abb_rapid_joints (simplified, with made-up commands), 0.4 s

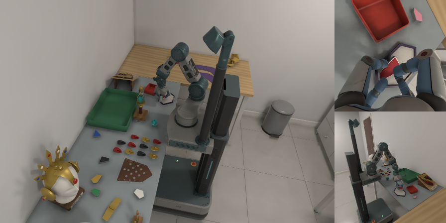R joints 105 -92 29 132 24 13 158, 281 -358 802, -1 -40 -92, -100 -4 3, 28, tips 0 -21 156, 21 0 125, 0 26 161, -21 0 125. Torso joints 573. Base. Camera 62 1210 2034, 8 -75 -66, -98 -17 8
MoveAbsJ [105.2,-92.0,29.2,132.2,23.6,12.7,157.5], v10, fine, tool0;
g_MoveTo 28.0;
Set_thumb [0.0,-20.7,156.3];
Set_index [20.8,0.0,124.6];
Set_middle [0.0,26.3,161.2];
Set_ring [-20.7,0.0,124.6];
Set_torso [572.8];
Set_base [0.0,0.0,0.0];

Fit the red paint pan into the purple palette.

MoveAbsJ [103.4,-90.5,32.1,130.0,24.2,14.3,158.6], v30, fine, tool0;
g_MoveTo 13.5;
Set_thumb [0.0,-15.9,154.2];
Set_index [20.8,0.0,124.5];
Set_middle [0.0,16.7,157.8];
Set_ring [-21.1,0.0,124.6];
Set_base [0.1,0.0,0.0];
